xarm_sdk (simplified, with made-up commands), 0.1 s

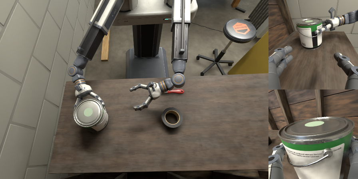R 722 -361 112, 90 42 -13, 41 -91 -8, 126, tips 0 -70 147, 12 84 142, -12 84 141. L 676 -124 132, 23 -92 -31, -97 -20 -13, 98, tips 0 58 146, 12 -57 146, -12 -57 147. Camera 975 -96 885, -42 -3 -91, 2 100 -5
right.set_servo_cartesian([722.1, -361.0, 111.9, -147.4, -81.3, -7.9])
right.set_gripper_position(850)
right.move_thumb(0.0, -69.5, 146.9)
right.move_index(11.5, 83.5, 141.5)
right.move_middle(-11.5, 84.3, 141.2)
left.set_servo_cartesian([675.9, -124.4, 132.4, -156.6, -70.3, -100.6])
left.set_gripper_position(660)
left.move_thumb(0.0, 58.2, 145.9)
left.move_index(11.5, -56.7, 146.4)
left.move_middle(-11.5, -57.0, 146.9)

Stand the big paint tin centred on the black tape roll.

right.set_servo_cartesian([722.8, -332.5, 111.1, -146.8, -81.4, -7.0])
right.set_gripper_position(821)
right.move_thumb(0.0, -43.1, 152.0)
right.move_index(11.5, 48.8, 151.7)
right.move_middle(-11.5, 48.8, 152.5)
left.set_servo_cartesian([691.5, -162.8, 121.9, -151.9, -76.7, -102.2])
left.set_gripper_position(662)
left.move_thumb(0.0, 58.4, 145.8)
left.move_index(11.5, -57.4, 147.1)
left.move_middle(-11.5, -57.3, 146.9)
